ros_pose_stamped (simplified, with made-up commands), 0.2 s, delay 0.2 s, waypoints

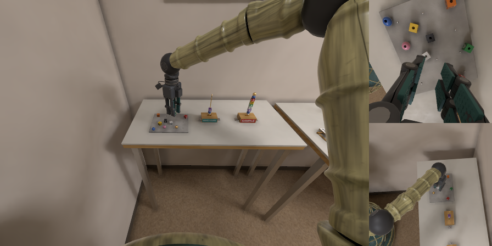R 745 76 97, 0 0 -100, 83 -55 0, 30. Camera 136 2 497, 78 2 -62, 3 -100 0
pose: {position: {x: 0.7453, y: 0.0764, z: 0.0972}, orientation: {x: -0.881, y: -0.473, z: 0.001, w: 0.001}}
gripper: {position: 0.0296}

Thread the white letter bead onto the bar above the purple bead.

pose: {position: {x: 0.7409, y: 0.0930, z: 0.0674}, orientation: {x: -0.853, y: -0.523, z: 0.002, w: 0.001}}
